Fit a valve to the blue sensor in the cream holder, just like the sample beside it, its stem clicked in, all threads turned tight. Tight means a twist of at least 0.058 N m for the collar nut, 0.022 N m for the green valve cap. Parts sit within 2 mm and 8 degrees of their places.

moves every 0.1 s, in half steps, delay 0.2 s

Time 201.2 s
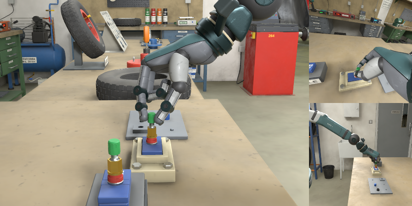C516 R498541377478589461413500549004t515534624i516561625m506544566e616458388

R492494488570414484500t500498500i499501500m500499505
R498494488570408494500t500498500
R504496486568406508500m500500505
R506498486568408520500m500500502
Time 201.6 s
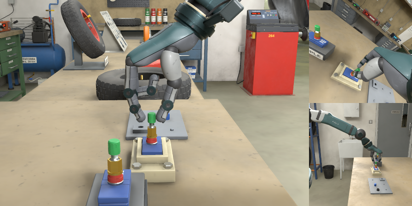C516 R498540377499600501400499493006t515532624i516562625m507543570e611460387

R508502488564418530500i500501500m500500502
R510502492554434532500m500500502
R508502496534460522500
hold
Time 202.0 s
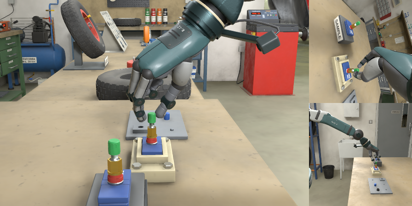C516 R498540376470588537421499438007t515531624i516563625m507543573e616459386

R500502498
hold
R500500500500500500500
R500500500
R500500500502498502500t500504500i500497500
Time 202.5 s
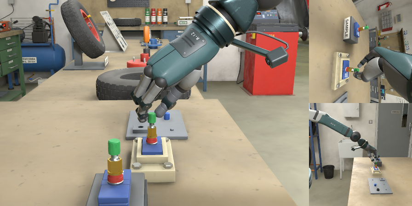C516 R498540376464584540426500433007t515531624i516563625m507544574e617458386

R502500500504496504500
Ri500497500
R500500500498502498500t500503500i500496500
R496502500490510492500t500503500
R494502502482520486500t499499500i500496500
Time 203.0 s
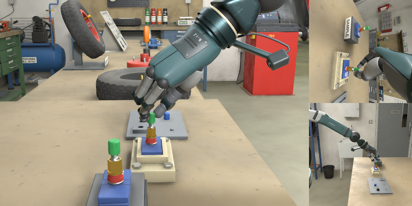C516 R498540376462583541427500432002t515534624i516561625m507544574e617458386

R494502504466540478500t500502499i500498499
R492500508448564470500t501506498i501495498m500500498
R490500512436584472500t502511497i501492497m500500497
R494502514430594482500
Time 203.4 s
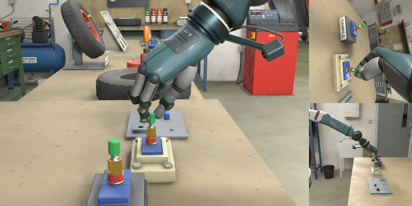C516 R498541376481594530414499449002t514534624i516558625m507544574e613460386

R500502514430596494500m500500497
R504506514428594506500m500500497
R506508512432584516500m500500497
R508508512438570524500m500500497
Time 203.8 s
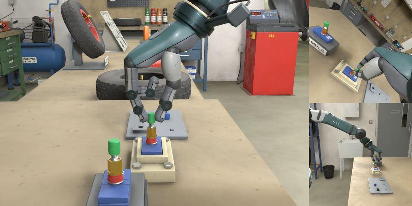C516 R498541376497599485401499515000t515536624i516558625m507544570e613460387

R508508508456548522500
R504506504478522512500m500500497
R502504502
Rm500500497
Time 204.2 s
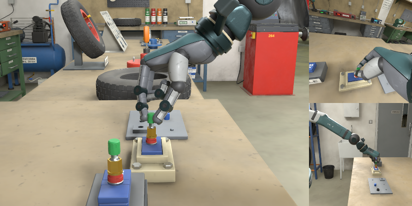C516 R498541377471585456417500556000t516536624i516558625m507544567e618458388

hold
R500502500502498500500t500504499i500496499m500500499
R500500500506494498500t499500500i500499500m500500501
R498500498510490494500t500498500i500502500
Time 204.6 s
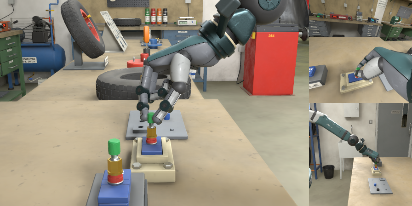C516 R498541377470584456418500557000t516536624i516558625m507544564e618458388

R498498498514486492500t500497500i500503500
R496496494530468486500m500500501
R492494490552442480500
R492494488566420482500t500499500m500500502
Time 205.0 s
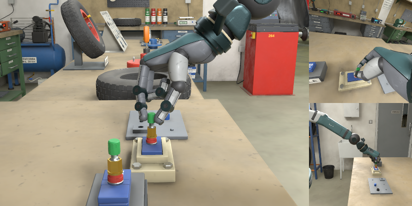C516 R498541377481591463411499546004t515533624i516561625m507544565e616458388

R494494488570410490500t500498500i500501500m500498504
R500494488570406502500m500498504
R504498486570406514500m500498504
R508502488566412524500i500501500m499500502
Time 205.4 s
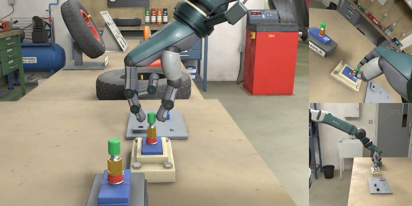C516 R498540376498600507401499484006t515531624i516562625m507542569e611460387

R512502490560424532500i499501500m499500502
R510502492544446528500m500500502
R506502496522476516500m500501502
R500502498506494504500
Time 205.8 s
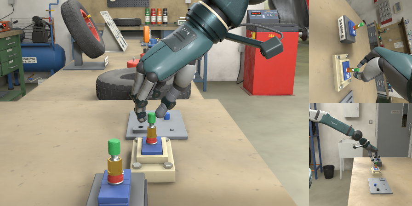C516 R498540376467586539424500435006t515531624i515563625m506542572e616458386

Rm500501501
Rm500501501
R500500500502498502500t500504500i501496500m500501502
R500500500504496504500
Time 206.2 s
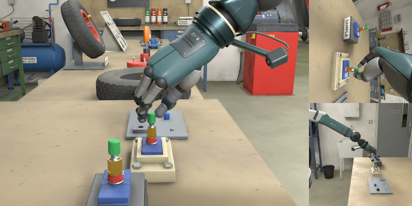C516 R498540375464584540426500433007t515531624i515563625m507543573e617458386

Rt500504500i501495500
R500500500498502498500t500504500i500496500
R498502502490510492500t500502500i500496500
R496502502482520486500i500498499m500500499
